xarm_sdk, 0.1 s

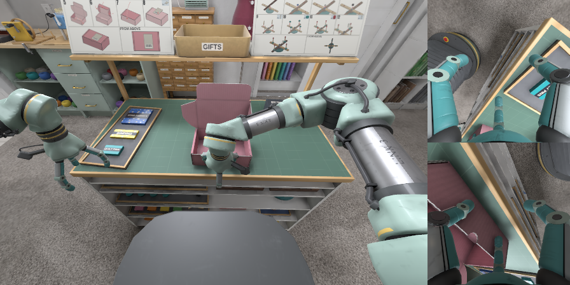R 450 -20 36, 26 -2 -97, -45 88 -14, 97, tips 0 -56 147, 49 28 146, -49 28 147. L 413 446 81, -10 -1 -99, 54 84 -6, 116, tips 0 66 147, 57 -33 147, -57 -33 147. Base. Head 0 46. Camera 106 2 542, 69 0 -72, 0 -100 0
right.set_servo_cartesian([450.4, -20.1, 36.2, -171.8, 12.7, -151.4])
right.set_gripper_position(579)
right.move_thumb(0.0, -56.4, 146.5)
right.move_index(48.8, 28.3, 146.4)
right.move_middle(-48.9, 28.0, 146.6)
left.set_servo_cartesian([412.7, 446.1, 81.3, -176.5, -4.8, 147.3])
left.set_gripper_position(694)
left.move_thumb(0.0, 66.0, 146.7)
left.move_index(57.0, -33.1, 146.7)
left.move_middle(-57.2, -33.1, 146.6)
base.move(0.0, 0.0, 0.0)
head.move(0.0, 46.0)

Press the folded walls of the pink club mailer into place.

right.set_servo_cartesian([470.4, -23.2, 35.9, -171.8, 12.6, -150.4])
right.set_gripper_position(585)
right.move_thumb(0.0, -57.1, 146.5)
right.move_index(49.0, 28.8, 146.4)
right.move_middle(-49.3, 28.1, 146.6)
left.set_servo_cartesian([412.5, 446.0, 81.1, -176.5, -4.8, 147.3])
left.set_gripper_position(697)
left.move_thumb(0.0, 66.4, 146.6)
left.move_index(57.2, -33.5, 146.6)
left.move_middle(-57.5, -33.4, 146.5)
head.move(0.1, 46.0)
